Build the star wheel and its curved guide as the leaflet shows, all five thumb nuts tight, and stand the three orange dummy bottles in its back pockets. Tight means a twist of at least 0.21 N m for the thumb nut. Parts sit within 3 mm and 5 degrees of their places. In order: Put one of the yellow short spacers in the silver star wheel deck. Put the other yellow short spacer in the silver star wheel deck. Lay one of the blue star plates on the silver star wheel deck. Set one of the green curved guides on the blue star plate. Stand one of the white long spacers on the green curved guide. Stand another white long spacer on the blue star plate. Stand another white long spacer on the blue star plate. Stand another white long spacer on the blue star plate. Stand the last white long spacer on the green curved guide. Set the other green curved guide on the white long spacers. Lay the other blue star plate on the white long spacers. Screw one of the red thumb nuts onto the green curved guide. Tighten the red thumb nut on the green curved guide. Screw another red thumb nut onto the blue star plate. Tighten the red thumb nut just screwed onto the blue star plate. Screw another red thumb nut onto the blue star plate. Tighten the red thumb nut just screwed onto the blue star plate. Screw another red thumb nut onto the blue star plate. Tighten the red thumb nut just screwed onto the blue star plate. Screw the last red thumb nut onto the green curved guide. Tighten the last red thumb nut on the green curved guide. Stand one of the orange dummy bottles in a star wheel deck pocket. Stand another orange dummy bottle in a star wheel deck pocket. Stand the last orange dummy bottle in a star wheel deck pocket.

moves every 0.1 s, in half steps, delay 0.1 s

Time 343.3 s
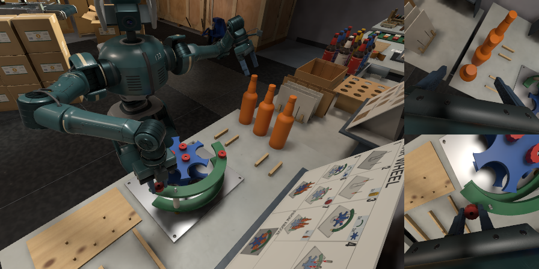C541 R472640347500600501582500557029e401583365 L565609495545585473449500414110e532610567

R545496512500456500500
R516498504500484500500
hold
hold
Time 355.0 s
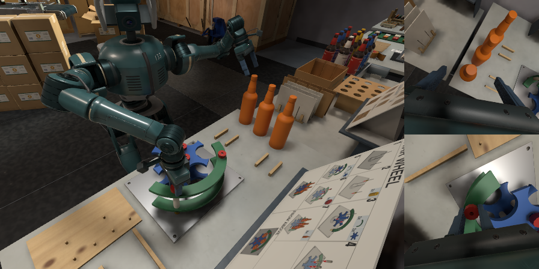C541 R484647350501600500454501589029e414573371 L565609495545585473449500414110e532610567

R500500500500562502500
R500500500502524502500
hold
hold
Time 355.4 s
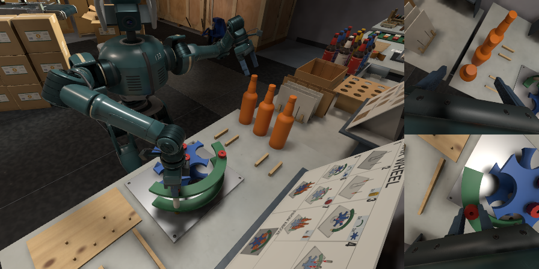C541 R484647350500600500499500600029e415571372 L565609495545585473449500414110e532610567

R498500500500500502510
R498500500500500502509
hold
hold
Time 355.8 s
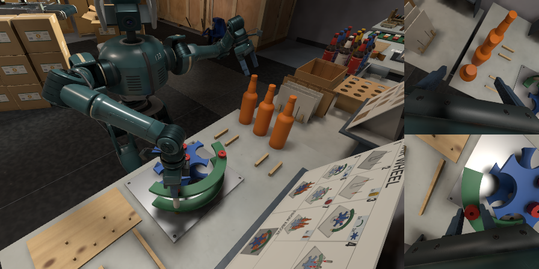C541 R484647350500600499500501600038e415571372 L565609495545585473449500414110e532610567

R500502500502492500500
R502502500502456500500
R500500500500416500500
R500500500500398498500
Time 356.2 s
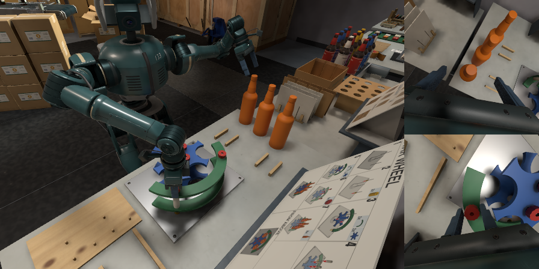C541 R484647350499600500486500599038e416572371 L565609495545585473449500414110e532610567

R500500500500396498500e493506495
R500500500500394500500
R500498502500394500500
R500500500502396500500
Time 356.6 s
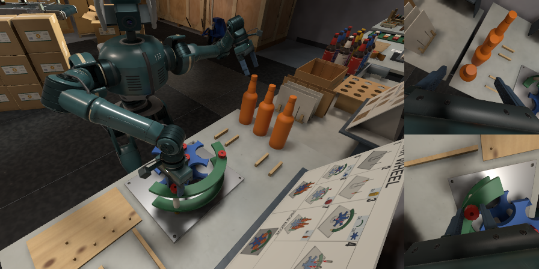C541 R484647350500600500421500561038e414574370 L565609495545585473449500414110e532610567

R500500500502394500500
R500500500500394500500
R500500500500396500500
R500500500500394500500
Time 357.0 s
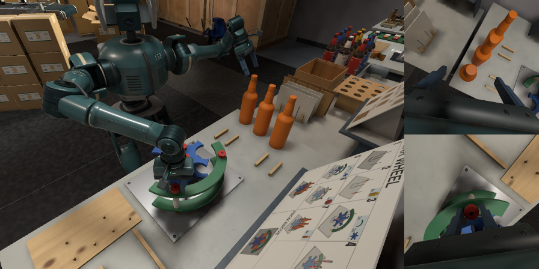C541 R484647350500600500400500497038e413577369 L565609495545585473449500414110e532610567

R500500500500394498500
R500500500500396498500
R500502500500396500500e500506498
R500500500500394500500
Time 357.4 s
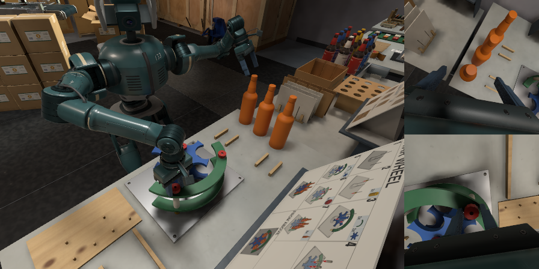C541 R484647350500600500438500421038e412580368 L565609495545585473449500414110e532610567

R502498500500394500500
R500500500502394500500
R500502500502394500500
R500500498500394500500
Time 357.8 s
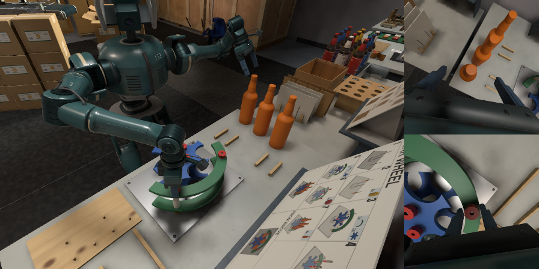C541 R484647350500600500512500401038e412582367 L565609495545585473449500414110e532610567

R500500500500396500500
R500500500500396500500e498502500
R500500500502394500500
R500498500502394500500
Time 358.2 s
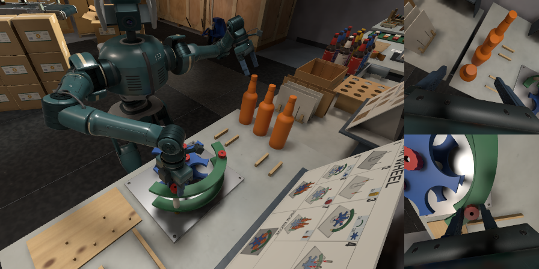C541 R484647350500600500579500438038e411584367 L565609495545585473449500414110e532610567

R500502500500394500500
R500500500500396500500
R500500500500396500500
R500500500502394500500
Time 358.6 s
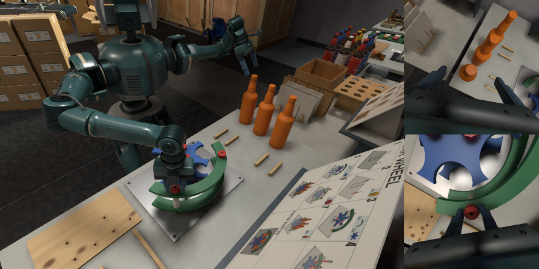C541 R484647350500600500600500503038e411586366 L565609495545585473449500414110e532610567

R500500500502400500500e500502500
R500500500500438500500
hold
hold
